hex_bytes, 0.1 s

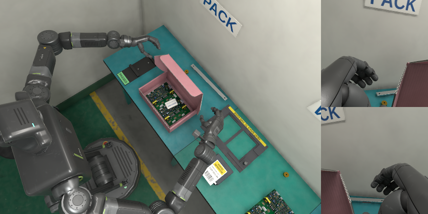R 245 1005 342, -18 61 78, 82 -35 46, 48, tips 15 15 124, 21 78 125, 4 78 125, -12 79 122, -27 81 110. L -19 1007 695, 69 60 -40, -68 35 -64, 48, tips 15 -15 124, 21 -78 125, 4 -78 125, -12 -79 122, -27 -80 110. Base. Camera 1244, 1 94 35, 100 -1 0

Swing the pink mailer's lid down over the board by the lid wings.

80582D80F8438027807F78008008008008008008008008008008008008008008008067D480A7C180487F80C800800800800800800800800800800800800800800800800800800
